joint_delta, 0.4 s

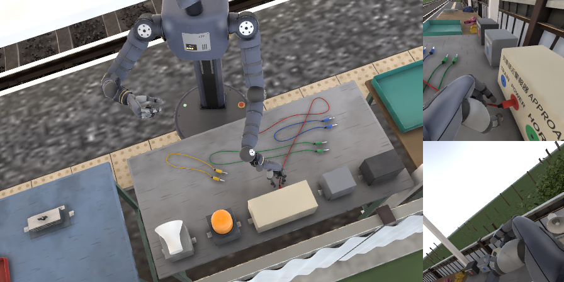R joints 34 38 -5 119 -86 53 -124, 498 -107 483, -11 99 -12, 97 13 20, 13, tips 15 27 125, 15 66 125, 6 44 74, -10 40 66, -22 39 60. L joints 37 9 -16 60 -34 -85 134, 683 388 49, 59 22 -78, 36 -93 1, 13, tips 15 -27 125, 15 -66 125, 6 -43 74, -10 -40 66, -21 -39 59. Torso joints 780. Base. Camera 1295 255 1930, -40 -9 -91, -3 100 -9

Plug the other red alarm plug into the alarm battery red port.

R501501500502499500502499t500500500i500500500m500500500r500500501l500500501 L364561506784541415406499t500500500i500500500m500500500r500501499l501500500 B500500500
